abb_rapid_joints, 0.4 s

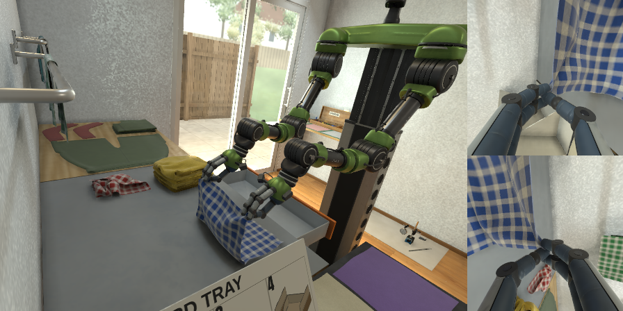R joints -13 32 70 -5 -79 13, 814 -93 995, 90 0 -44, 44 0 90, 0, tips 0 -2 144, 12 2 147, -12 -2 145. L joints -8 31 72 -3 -79 8, 814 142 993, 89 0 -45, -45 0 -89, 0, tips 0 3 144, 12 -1 147, -12 0 146. Torso joints 678. Base. Camera 1227 550 1382, -59 -72 -36, -80 59 12
T_ROB_R: MoveAbsJ [-12.8,32.5,69.6,-5.3,-78.7,12.9], vmax, fine, tool0;
T_ROB_R: g_MoveTo 0.0;
T_ROB_R: Set_thumb [0.0,-1.5,143.6];
T_ROB_R: Set_index [11.5,1.5,147.2];
T_ROB_R: Set_middle [-11.5,-1.9,144.8];
T_ROB_L: MoveAbsJ [-7.9,31.1,71.8,-3.2,-79.5,7.7], vmax, fine, tool0;
T_ROB_L: g_MoveTo 0.0;
T_ROB_L: Set_thumb [0.0,3.4,143.7];
T_ROB_L: Set_index [11.5,-1.0,146.8];
T_ROB_L: Set_middle [-11.5,-0.3,146.5];
Set_torso [678.0];
Set_base [0.0,0.0,0.0];

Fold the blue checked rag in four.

T_ROB_R: MoveAbsJ [-13.1,31.2,70.0,-4.5,-82.1,13.1], vmax, fine, tool0;
T_ROB_R: Set_thumb [0.0,26.7,123.8];
T_ROB_R: Set_index [11.5,-24.6,130.5];
T_ROB_R: Set_middle [-11.5,-22.8,131.6];
T_ROB_L: MoveAbsJ [-8.1,29.7,72.3,-2.9,-82.7,7.8], vmax, fine, tool0;
T_ROB_L: Set_thumb [0.0,-24.5,124.9];
T_ROB_L: Set_index [11.5,24.4,130.5];
T_ROB_L: Set_middle [-11.5,24.2,131.5];
Set_base [-0.1,0.0,0.0];
